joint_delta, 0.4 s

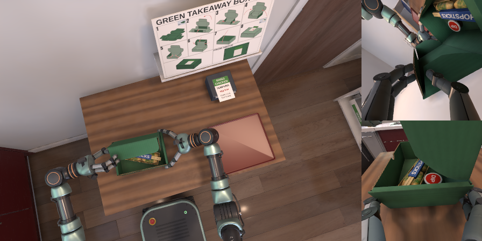R joints 21 9 75 68 -92 5, 542 -106 39, 5 86 -51, 100 -5 0, 126, tips 0 -83 140, 12 84 139, -12 82 142. L joints 20 11 79 99 -86 -133, 552 85 179, 11 -99 -1, 79 10 -61, 21, tips 0 17 145, 12 -23 147, -12 -18 147. Torso joints 753. Base. Camera 423 -159 1147, 20 -5 -98, -25 -97 0

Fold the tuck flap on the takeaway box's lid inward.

R505499494500493494500t500511505i500492504m500478507 L440522599495564738515t500513501i500497499m500493500 B500500500
